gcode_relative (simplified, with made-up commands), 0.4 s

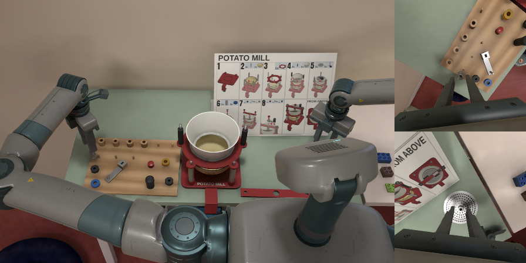R 579 -203 40, 0 1 -100, -63 -78 -1, 35. L 525 585 78, 0 0 -100, -76 -65 0, 34. Base. Camera -299 214 1131, 65 1 -76, 3 -100 1

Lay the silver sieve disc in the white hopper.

T1 G91 G1 X-0.5 Y0.0 Z-18.8 A-0.1 B0.1 C0.1 S35.3
